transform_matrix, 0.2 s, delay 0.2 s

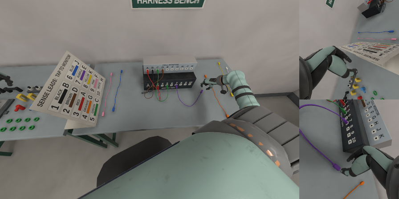R 321 -623 61, 8 -17 -98, 92 40 1, 15, tips 13 20 105, 13 59 105, 5 36 62. L 499 325 353, 17 18 -97, -72 70 0, 15, tips 13 -20 104, 13 -59 105, 5 -36 62. Base. Head -26 55. Camera 70 -33 627, 49 -25 -83, -44 -90 1
right matrix: -0.394 0.916 0.082 0.321 0.900 0.402 -0.170 -0.623 -0.188 0.007 -0.982 0.061; gripper: 0.015; thumb: 0.013 0.020 0.105; index: 0.013 0.059 0.105; middle: 0.005 0.036 0.062
left matrix: -0.675 -0.717 0.174 0.499 -0.694 0.697 0.180 0.325 -0.250 0.001 -0.968 0.353; gripper: 0.015; thumb: 0.013 -0.020 0.104; index: 0.013 -0.059 0.105; middle: 0.005 -0.036 0.062
base: 0.000 0.000 0.000
head: -0.458 0.960

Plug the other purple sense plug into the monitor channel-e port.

right matrix: -0.386 0.919 0.082 0.321 0.900 0.395 -0.185 -0.624 -0.203 0.002 -0.979 0.048
left matrix: -0.675 -0.717 0.174 0.500 -0.694 0.697 0.180 0.325 -0.250 0.001 -0.968 0.352; thumb: 0.013 -0.019 0.105; index: 0.013 -0.058 0.105; middle: 0.005 -0.037 0.062
